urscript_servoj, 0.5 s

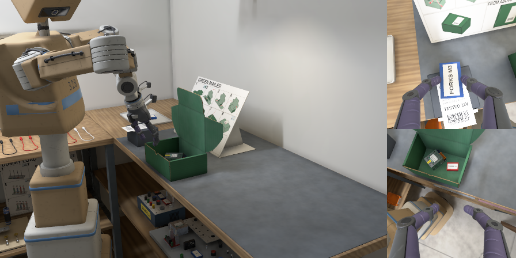R joints 108 42 -109 133 -58 -11 -127, 348 -171 182, 25 29 -92, 60 -80 -9, 48, tips 0 -33 146, 0 32 146. L joints 101 55 -118 133 -70 -35 -95, 367 343 124, 43 8 -90, 18 -98 0, 37, tips 0 26 145, 0 -28 146. Torso joints 581. Base. Camera 301 -1567 659, 14 94 -30, 99 -15 -2
servoj([1.8832, 0.7275, -1.9086, 2.3296, -1.0166, -0.1852, -2.2089]) # right
rq_move(157) # right
set_thumb([0.000, -0.033, 0.146]) # right
set_index([0.000, 0.032, 0.146]) # right
servoj([1.7572, 0.9618, -2.0590, 2.3298, -1.2163, -0.6099, -1.6555]) # left
rq_move(180) # left
set_thumb([0.000, 0.026, 0.145]) # left
set_index([0.000, -0.028, 0.146]) # left
set_torso([0.581])
set_base([0.000, 0.000, 0.0000])

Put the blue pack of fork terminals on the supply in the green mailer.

servoj([1.8867, 0.7293, -1.9072, 2.3347, -1.0178, -0.1837, -2.2051]) # right
rq_move(156) # right
set_index([0.000, 0.033, 0.146]) # right
servoj([1.8157, 0.4153, -1.9850, 2.1934, -1.2549, -0.3120, -1.3462]) # left
rq_move(210) # left
set_thumb([0.000, 0.002, 0.136]) # left
set_index([0.000, 0.008, 0.130]) # left
set_torso([0.580])
